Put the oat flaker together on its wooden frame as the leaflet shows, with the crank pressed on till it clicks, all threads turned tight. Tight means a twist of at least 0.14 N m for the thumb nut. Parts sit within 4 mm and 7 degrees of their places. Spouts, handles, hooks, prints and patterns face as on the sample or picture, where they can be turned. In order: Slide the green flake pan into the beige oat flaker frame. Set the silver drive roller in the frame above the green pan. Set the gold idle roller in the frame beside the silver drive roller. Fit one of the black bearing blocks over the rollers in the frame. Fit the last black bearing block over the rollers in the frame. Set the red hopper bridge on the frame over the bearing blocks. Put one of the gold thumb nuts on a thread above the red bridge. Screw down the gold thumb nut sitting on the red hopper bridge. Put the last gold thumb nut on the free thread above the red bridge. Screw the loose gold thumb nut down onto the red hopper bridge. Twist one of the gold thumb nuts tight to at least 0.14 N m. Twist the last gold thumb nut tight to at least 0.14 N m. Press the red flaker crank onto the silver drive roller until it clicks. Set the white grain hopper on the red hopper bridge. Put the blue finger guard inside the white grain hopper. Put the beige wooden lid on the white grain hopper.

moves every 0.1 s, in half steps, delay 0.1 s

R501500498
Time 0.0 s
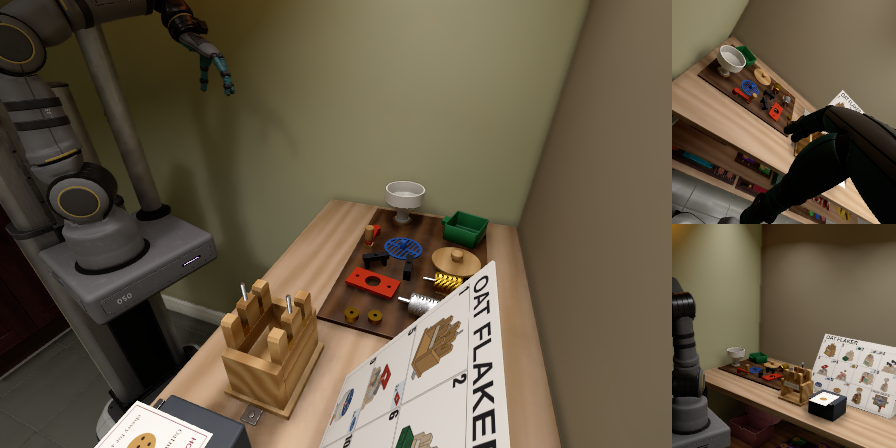C531 R431526447500600500581500442081t513490603i518589604m503590605e365502399

Rt500499500i500502500
Rt500493497i500508496m500505498
Rt499487493i500515491m500512493
R499498496t500483489i500517489m500514491
Rt499486489i500516488m500513490
Ri500509492m500511491
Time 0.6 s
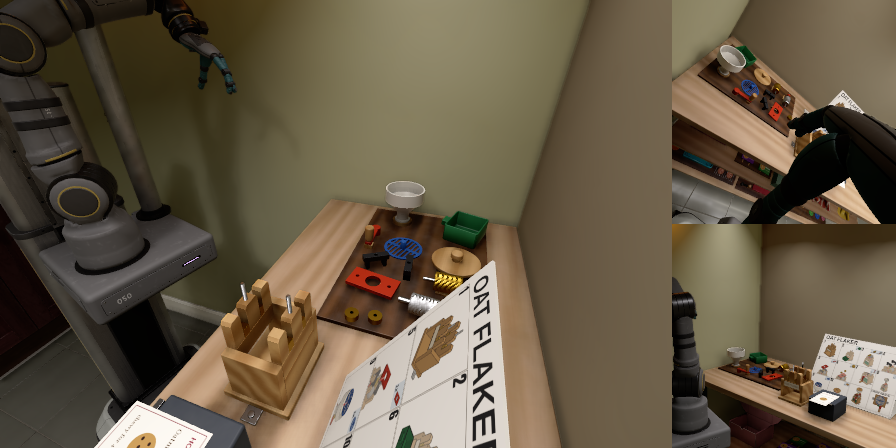C531 R431526447500600500581500442081t512477597i518600599m503600599e365502399

Rt499496496i500506493
Rt501498498
Rt501500499i500500499m500500501
R513496486500494500500t501504504i500494504m500495504
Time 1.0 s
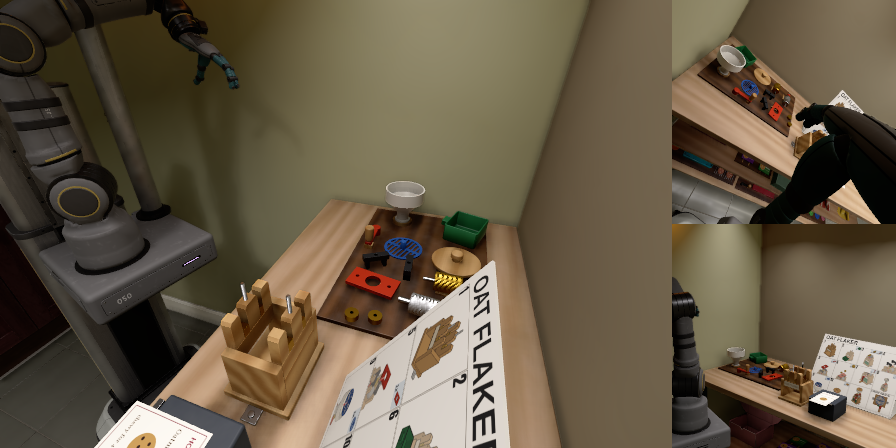C531 R431525447500600500582500442081t512469590i518609591m503611591e365502399

R528490469499486502500i500495504m500495504
R552490443497474503500t500504504i500495504m500494504
R573500421493462504500i500496503m500495504
R589514403490450503500t500502501m500496503
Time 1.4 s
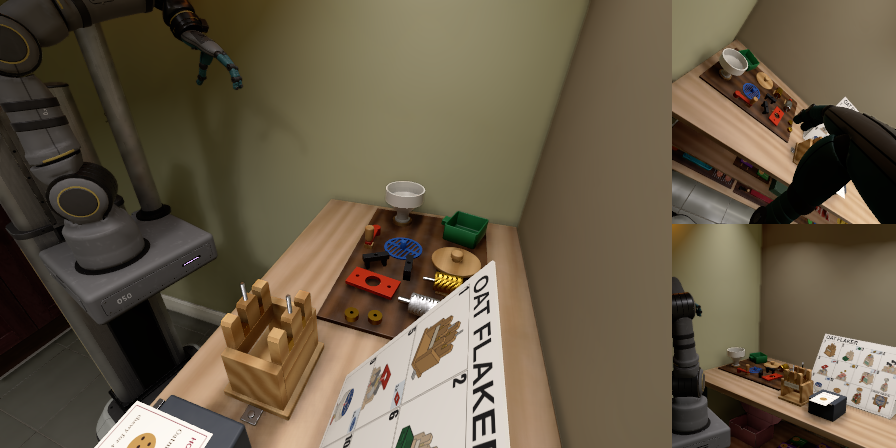C531 R435524443499600499586500448081t512473593i518604594m503605595e363502398

R600528392488444503500t500502501i500498502
R604538386488442503500t500503502
R606544384488442501500t500502501i500498501m500498501
R601548387487444500500t500509504i500492503m500495501
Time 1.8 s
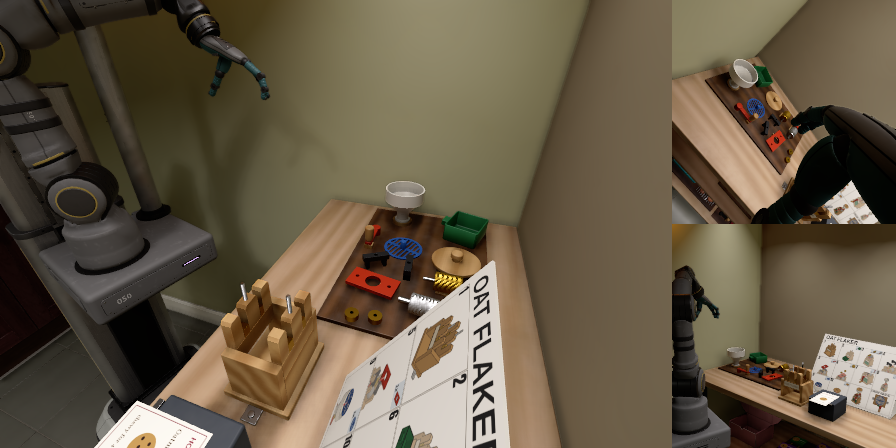C531 R452528425497600492598501478081t512476595i518601597m503602598e361502395

R596552393489446499500t500501501i500498501m500499501
R590552401489450497500i500503499m500502500
R585552406491454496500
R579552413491458496500
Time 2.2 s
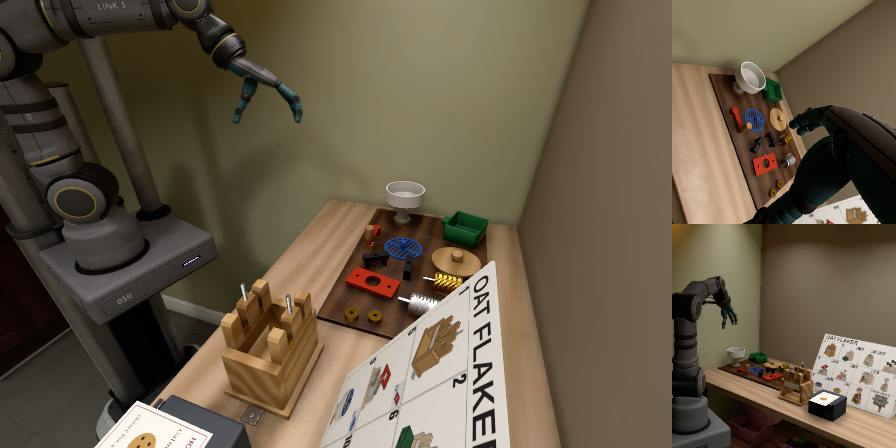C531 R469537407501599485599501511081t512479597i518598598m503600599e367502394

R574550418493462496500
R569550422493464496500
R567552424493464496500
R569558422493464496500
